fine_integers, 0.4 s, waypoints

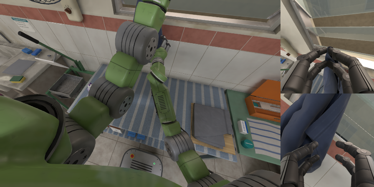R 690 76 1291, 98 16 8, 7 -77 63, 40, tips 18 -28 147, 18 28 146, -18 27 147, -18 -28 147. L 768 167 1604, 80 48 -36, 43 -88 -22, 0, tips 18 7 147, 18 -8 148, -18 -4 147, -18 5 147. Base. Camera 104 20 1635, 53 15 -83, 27 -96 0
68963,7612,129124,17427,7800,19908,3963,1833,-2807,14679,1842,2757,14624,-1842,2724,14658,-1842,-2761,14652,76754,16685,160358,-22623,-3477,-14461,0,1798,669,14718,1842,-764,14841,-1842,-433,14744,-1842,469,14727,0,0,0

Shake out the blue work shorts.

69098,7689,128851,15444,7569,18929,4009,1833,-2829,14684,1842,2787,14631,-1842,2754,14665,-1842,-2725,14636,76933,16410,160603,-22854,-3033,-14749,0,1842,-2673,12519,1842,3872,11237,-1842,3888,11288,-1842,-3841,11280,19,12,1
